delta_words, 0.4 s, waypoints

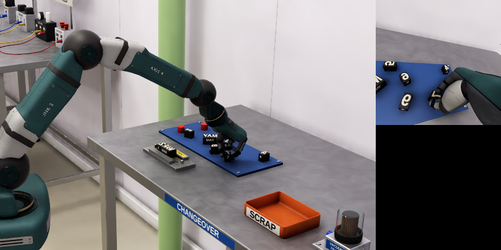R 129 708 1692, -15 94 31, 98 17 -4, 5, tips 16 33 124, 16 62 125, 6 44 65. Camera 736, 1 34 94, 100 -2 0

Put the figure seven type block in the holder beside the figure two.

R left 1 down 2 near 2 tipaway 17 cw 19 tipright 4 close 5t501507498i501494498m500500499
